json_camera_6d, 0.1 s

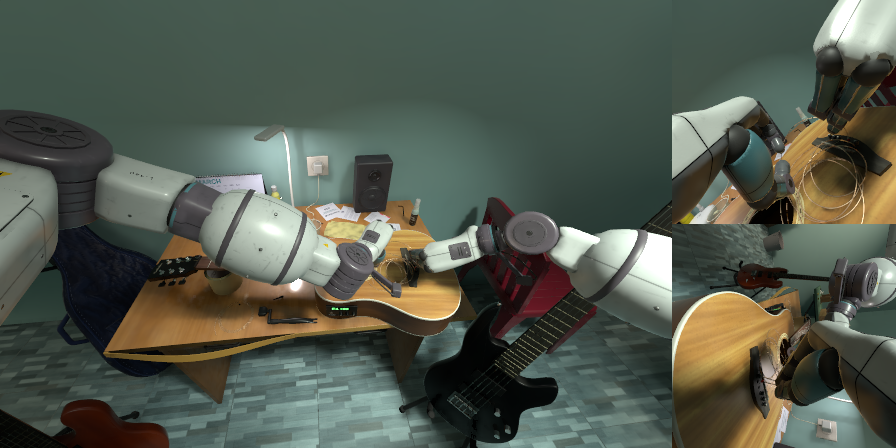R 220 88 658, -24 11 96, -94 22 -26, 0, tips 21 50 154, 27 63 155, 9 56 78. L 127 74 696, 21 37 91, -36 89 -28, 4, tips 24 -41 133, 27 -76 135, 9 -55 92. Base. Head -6 40. Camera 634, 0 -76 -64
{"right": {"position": [0.220, 0.088, 0.658], "rotation": [0.242, 0.969, -0.049, -0.939, 0.221, -0.262], "gripper": 0.000, "thumb": [0.021, 0.050, 0.154], "index": [0.027, 0.063, 0.155], "middle": [0.009, 0.056, 0.078]}, "left": {"position": [0.127, 0.074, 0.696], "rotation": [0.909, 0.265, -0.320, -0.358, 0.891, -0.279], "gripper": 0.004, "thumb": [0.024, -0.041, 0.133], "index": [0.027, -0.076, 0.135], "middle": [0.009, -0.055, 0.092]}, "base": [0.000, 0.000, 0.000], "head": [-0.100, 0.700]}

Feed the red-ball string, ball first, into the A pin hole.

{"right": {"position": [0.219, 0.091, 0.660], "rotation": [0.242, 0.969, -0.049, -0.940, 0.222, -0.261], "gripper": 0.000, "thumb": [0.023, 0.069, 0.148], "index": [0.028, 0.048, 0.149], "middle": [0.009, 0.055, 0.079]}, "left": {"position": [0.127, 0.074, 0.696], "rotation": [0.910, 0.264, -0.320, -0.357, 0.891, -0.280], "gripper": 0.004, "thumb": [0.024, -0.042, 0.134], "index": [0.026, -0.076, 0.135], "middle": [0.009, -0.055, 0.092]}, "base": [0.000, 0.000, 0.000], "head": [-0.101, 0.700]}
